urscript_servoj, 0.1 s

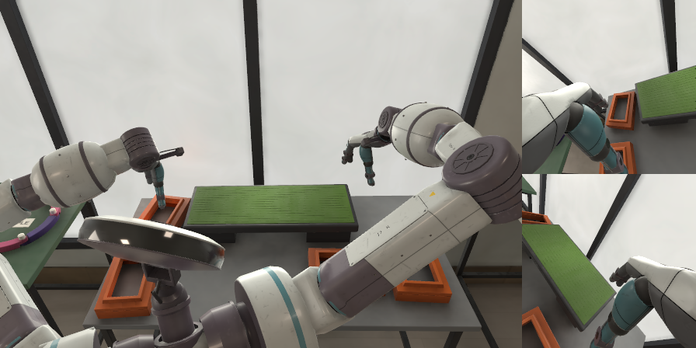R joints 57 138 -39 105 -31 38 153, 524 -680 353, 0 0 -100, 100 0 0, 119, tips 21 -14 152, 30 130 154, 6 130 155. L joints 143 29 -79 114 74 -98 82, 677 -39 365, 0 0 -100, -100 0 0, 119, tips 22 14 152, 30 -130 154, 6 -130 154. Torso joints 271. Base. Camera -332 -13 1065, 77 -29 -57, -37 -93 -4
servoj([0.9998, 2.4043, -0.6881, 1.8320, -0.5474, 0.6613, 2.6678]) # right
rq_move(0) # right
set_thumb([0.021, -0.014, 0.152]) # right
set_index([0.030, 0.130, 0.154]) # right
set_middle([0.006, 0.130, 0.155]) # right
servoj([2.4972, 0.5049, -1.3758, 1.9873, 1.2907, -1.7097, 1.4335]) # left
rq_move(0) # left
set_thumb([0.022, 0.014, 0.152]) # left
set_index([0.030, -0.130, 0.154]) # left
set_middle([0.006, -0.130, 0.154]) # left
set_torso([0.271])
set_base([0.000, 0.000, 0.0000])

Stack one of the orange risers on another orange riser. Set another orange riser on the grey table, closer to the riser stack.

servoj([0.9993, 2.4051, -0.6875, 1.8326, -0.5477, 0.6610, 2.6684]) # right
set_base([0.000, 0.001, -0.0034])
